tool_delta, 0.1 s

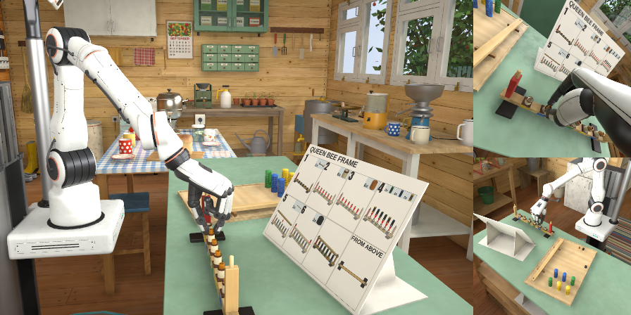R -63 408 939, -1 100 0, 100 1 9, 0, tips 22 52 176, 22 82 179, 9 63 95, -14 59 84, -31 58 76. Base. Camera 486, 0 23 97, 100 -1 0

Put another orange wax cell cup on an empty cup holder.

R500500500500500500501t500499500i500501500m500500500r500500500l501500501 B500500500
